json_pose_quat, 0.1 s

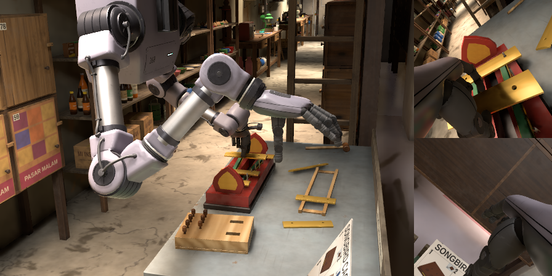R 521 -326 439, 36 1 -93, 92 14 35, 96, tips 15 -12 123, 26 105 124, 5 106 125, -16 106 122, -40 102 103. L 185 543 108, 0 0 -100, 15 -99 0, 20, tips 15 -22 110, 23 -69 110, 5 -45 63, -12 -43 56, -28 -40 51. Base. Camera 618 -1226 728, -30 91 -29, 95 31 -3
{"right": {"position": [0.521, -0.326, 0.439], "rotation": [0.134, 0.645, 0.742, 0.122], "gripper": 0.096, "thumb": [0.015, -0.012, 0.123], "index": [0.026, 0.105, 0.124], "middle": [0.005, 0.106, 0.125], "ring": [-0.016, 0.106, 0.122], "little": [-0.040, 0.102, 0.103]}, "left": {"position": [0.185, 0.543, 0.108], "rotation": [0.001, -0.997, -0.074, -0.002], "gripper": 0.020, "thumb": [0.015, -0.022, 0.110], "index": [0.023, -0.069, 0.110], "middle": [0.005, -0.045, 0.063], "ring": [-0.012, -0.043, 0.056], "little": [-0.028, -0.040, 0.051]}, "base": [0.000, 0.000, 0.000]}

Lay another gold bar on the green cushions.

{"right": {"position": [0.522, -0.326, 0.439]}, "left": {"position": [0.187, 0.543, 0.103], "rotation": [-0.016, -0.996, -0.083, 0.002], "gripper": 0.005, "thumb": [0.020, -0.051, 0.095], "index": [0.021, -0.044, 0.094]}}
